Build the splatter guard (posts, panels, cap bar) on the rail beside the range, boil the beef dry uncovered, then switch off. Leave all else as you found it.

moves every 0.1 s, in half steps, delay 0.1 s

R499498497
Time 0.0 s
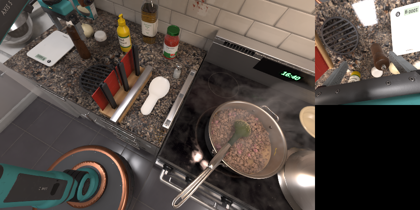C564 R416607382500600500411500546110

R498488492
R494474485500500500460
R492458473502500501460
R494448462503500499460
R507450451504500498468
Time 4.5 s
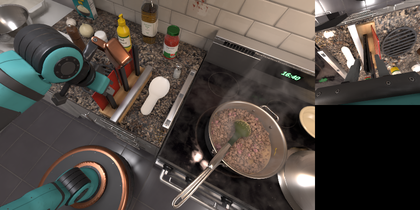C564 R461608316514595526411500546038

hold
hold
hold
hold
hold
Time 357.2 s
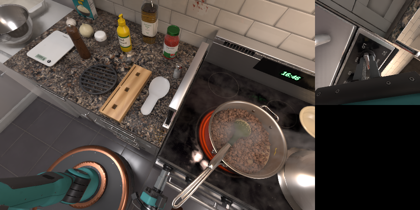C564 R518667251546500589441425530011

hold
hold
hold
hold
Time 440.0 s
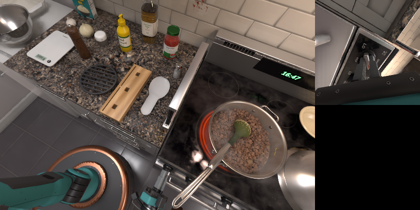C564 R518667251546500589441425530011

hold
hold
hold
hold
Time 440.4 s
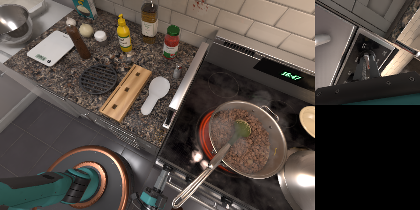C564 R518667251546500589441425530011

hold
hold
hold
hold
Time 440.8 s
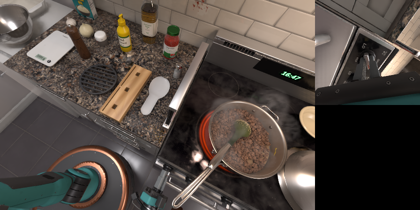C564 R518667251546500589441425530011

hold
hold
hold
hold
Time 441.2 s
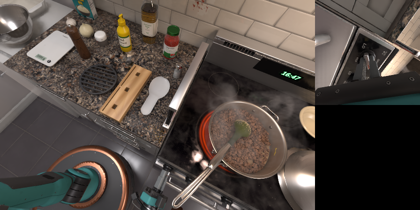C564 R518667251546500589441425530011

hold
hold
hold
hold
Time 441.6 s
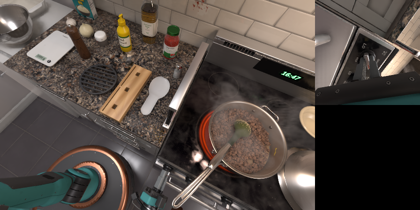C564 R518667251546500589441425530011

hold
hold
hold
hold
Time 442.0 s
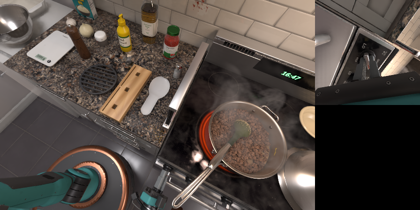C564 R518667251546500589441425530011

hold
hold
hold
hold
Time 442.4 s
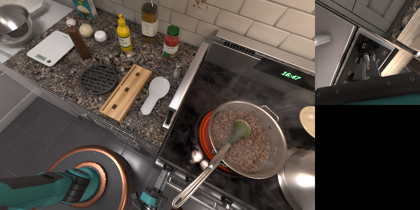C564 R518667251546500589441425530011

hold
hold
hold
hold
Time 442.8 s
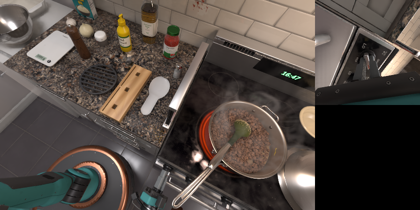C564 R518667251546500589441425530011

hold
hold
hold
hold
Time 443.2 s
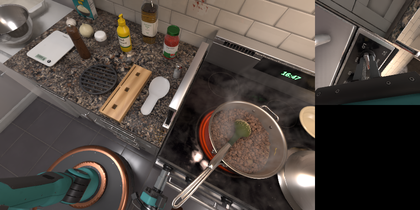C564 R518667251546500589441425530011

hold
hold
hold
hold
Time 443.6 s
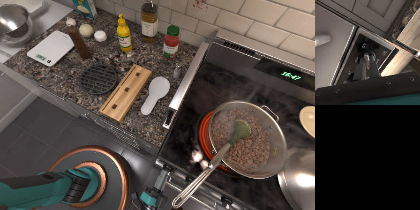C564 R518667251546500589441425530011

hold
hold
hold
hold
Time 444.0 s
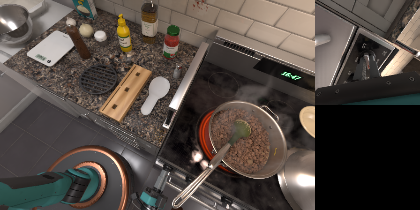C564 R518667251546500589441425530011

hold
hold
hold
hold
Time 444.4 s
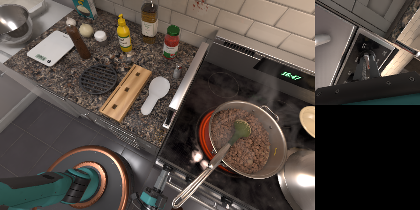C564 R518667251546500589441425530011

hold
hold
hold
hold
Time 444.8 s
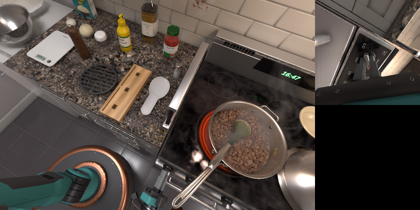C564 R518667251546500589441425530011

hold
hold
hold
hold
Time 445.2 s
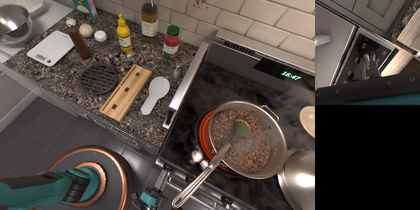C564 R518667251546500589441425530011

hold
hold
hold
hold
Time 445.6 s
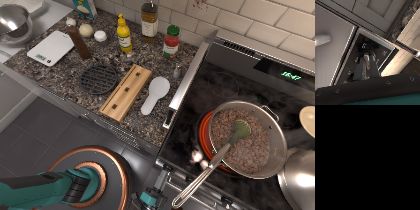C564 R518667251546500589441425530011

hold
hold
hold
hold
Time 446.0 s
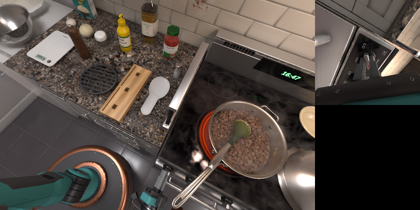C564 R518667251546500589441425530011

hold
hold
hold
hold
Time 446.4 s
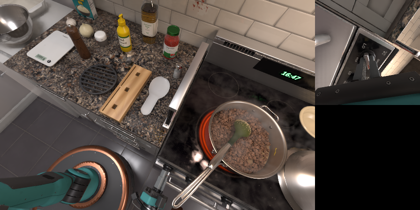C564 R518667251546500589441425530011

hold
hold
hold
hold
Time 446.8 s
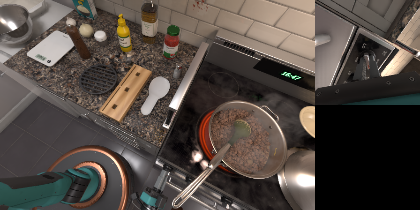C564 R518667251546500589441425530011

hold
hold
hold
hold
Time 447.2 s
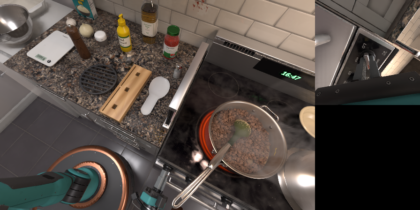C564 R518667251546500589441425530011

hold
hold
hold
hold
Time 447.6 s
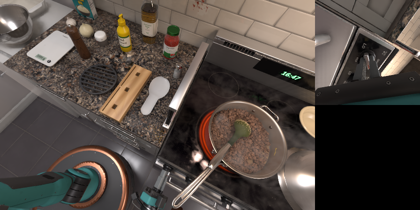C564 R518667251546500589441425530011

hold
hold
hold
hold
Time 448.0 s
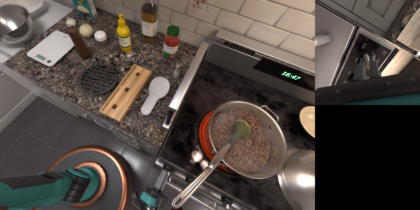C564 R518667251546500589441425530011

hold
hold
hold
hold
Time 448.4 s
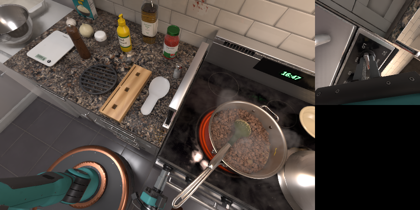C564 R518667251546500589441425530011

hold
hold
hold
hold
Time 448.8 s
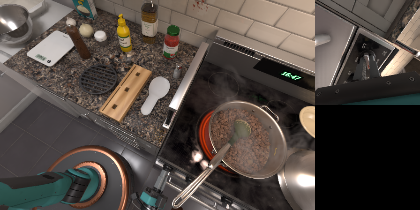C564 R518667251546500589441425530011

hold
hold
hold
hold
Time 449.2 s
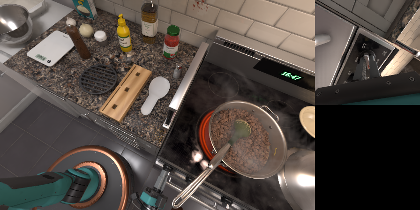C564 R518667251546500589441425530011

hold
hold
hold
hold
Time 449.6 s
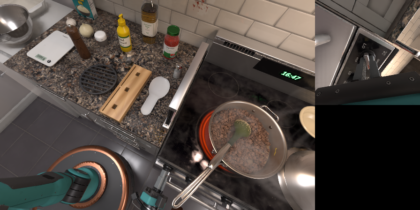C564 R518667251546500589441425530011

hold
hold
hold
hold
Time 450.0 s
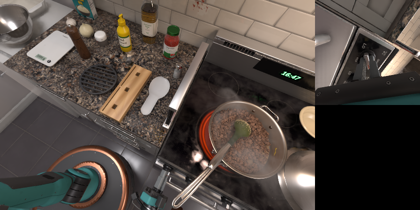C564 R518667251546500589441425530011

hold
hold
hold
hold
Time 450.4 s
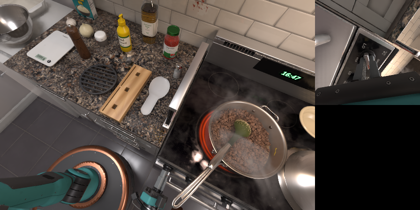C564 R518667251546500589441425530011

hold
hold
hold
hold
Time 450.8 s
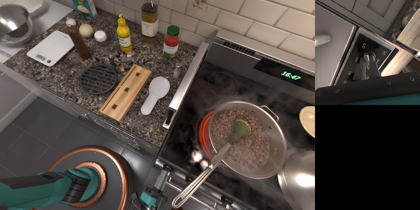C564 R518667251546500589441425530011

hold
hold
hold
hold
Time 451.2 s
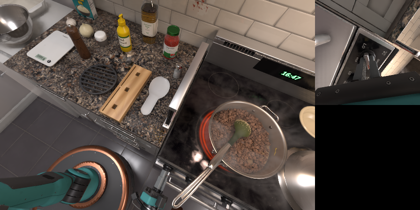C564 R518667251546500589441425530011

hold
hold
hold
hold
